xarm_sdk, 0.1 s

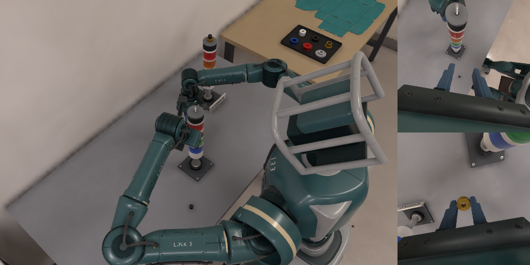R 573 -131 158, 0 0 -100, -1 100 0, 27. L 390 85 384, 14 -47 -87, -96 -27 0, 38. Base. Camera -38 552 1239, 39 -47 -79, -77 -64 0
right.set_servo_cartesian([573.3, -130.9, 158.0, -179.9, -0.1, -179.7])
right.set_gripper_position(209)
left.set_servo_cartesian([389.8, 84.8, 384.2, -179.7, -29.6, -74.2])
left.set_gripper_position(291)
base.move(0.0, 0.0, 0.0)

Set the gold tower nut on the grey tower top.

right.set_servo_cartesian([573.3, -130.9, 178.0, -179.9, -0.2, -179.7])
right.set_gripper_position(134)
left.set_servo_cartesian([389.8, 84.8, 404.2, -179.7, -29.6, -74.2])
base.move(0.0, -0.1, 0.0)
